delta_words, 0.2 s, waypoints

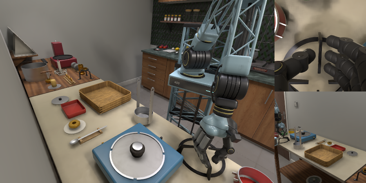R 291 461 352, -9 97 -25, -99 -7 10, 17, tips 0 -21 175, 30 19 179, 0 19 178, -30 19 178. Camera 534, 1 47 88, 100 -3 0

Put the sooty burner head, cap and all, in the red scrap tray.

R left 1 up 31 tipaway 0 open 3t500498500i500501500m500501500r500501500
